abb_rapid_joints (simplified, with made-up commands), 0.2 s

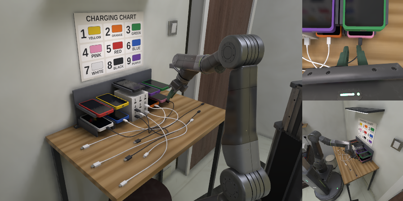R joints 87 23 77 18 55 -38, 84 -563 927, 28 -42 -87, -83 -56 0, 19. Torso joints 258. Camera 550 414 1384, -31 -86 -41, -94 34 2
MoveAbsJ [87.0,23.2,76.8,18.2,54.8,-38.0], v10, fine, tool0;
g_MoveTo 18.8;
Set_torso [258.1];

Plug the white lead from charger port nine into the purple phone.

MoveAbsJ [86.1,19.9,78.9,21.6,58.7,-46.6], v300, fine, tool0;
